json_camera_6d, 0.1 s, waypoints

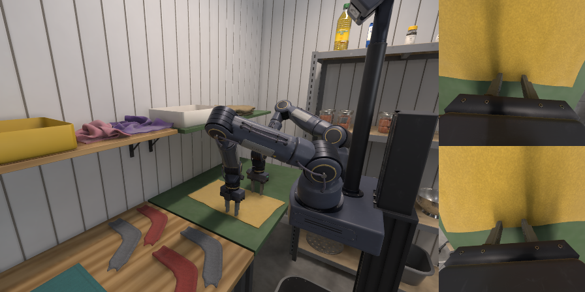R 213 258 1185, 0 96 27, -79 -17 59, 41. L 60 310 995, 0 96 26, 79 17 -59, 40. Base. Camera 585, 1 -96 -27
{"right": {"position": [0.213, 0.258, 1.185], "rotation": [-0.613, 0.212, -0.761, -0.790, -0.167, 0.590], "gripper": 0.041}, "left": {"position": [0.060, 0.310, 0.995], "rotation": [0.616, -0.206, 0.760, 0.788, 0.165, -0.594], "gripper": 0.040}, "base": [0.000, 0.000, 0.000]}

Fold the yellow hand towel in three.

{"right": {"position": [0.212, 0.263, 1.187], "rotation": [-0.614, 0.209, -0.761, -0.789, -0.174, 0.589], "gripper": 0.041}, "left": {"position": [0.060, 0.315, 0.997], "rotation": [0.617, -0.208, 0.759, 0.787, 0.177, -0.592], "gripper": 0.041}, "base": [0.000, 0.000, 0.000]}
